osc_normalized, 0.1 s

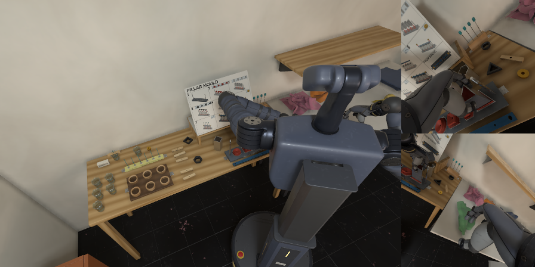R 430 -271 266, 0 0 -100, 87 50 0, 47, tips 15 16 124, 24 78 125, 7 78 125, -9 40 66, -21 39 60. L 466 120 101, -1 3 -100, -82 -57 -1, 31, tips 15 -24 124, 25 -70 125, 6 -69 125, -10 -43 56, -22 -42 51. Base. Camera -513 234 1097, 66 21 -72, 23 -97 -8

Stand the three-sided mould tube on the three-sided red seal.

[0.000, 0.000, 0.000, 0.000, 0.000, 0.000, 0.02, 0.000, 0.000, 0.000, 0.000, 0.000, 0.000, 0.000, 0.000, 0.000, 0.000, 0.000, 0.000, 0.000, 0.000, 0.000, 0.000, 0.000, 0.000, 0.000, 0.000, 0.000, 0.26, 0.001, 0.010, 0.000, 0.004, -0.008, 0.000, 0.001, -0.008, -0.001, 0.000, 0.000, 0.000, 0.000, 0.000, 0.000, 0.000, 0.000, 0.000]
